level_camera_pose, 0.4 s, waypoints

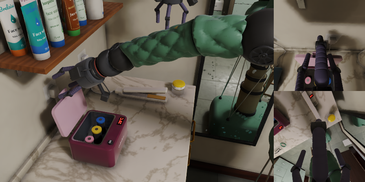R 124 313 886, 0 100 0, 26 0 97, 102. L -239 419 631, -82 53 22, -3 -42 91, 62. Camera 677, 0 57 82, 100 0 0
R531578471500600500526500597102 L440605408418553522497458591062

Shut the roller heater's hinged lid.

L438607408418553522497458591062
